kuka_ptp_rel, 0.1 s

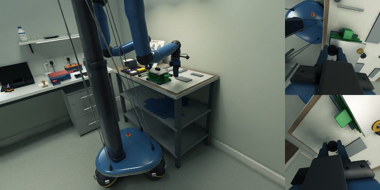R joints -9 0 98 0 -98 -141, 432 -161 865, 0 0 -100, 51 86 0, 30. L joints -28 -8 114 0 -106 116, 345 70 909, 0 -1 -100, 100 -4 0, 30. Torso joints 778. Base. Camera -430 -992 1296, 49 75 -44, 81 -58 -10

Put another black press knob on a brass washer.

R: PTP_REL {A1 -2.27, A2 1.02, A3 1.62, A4 0.06, A5 -2.73, A6 -3.48}
R: GRIP(20.3)
L: GRIP(20.3)
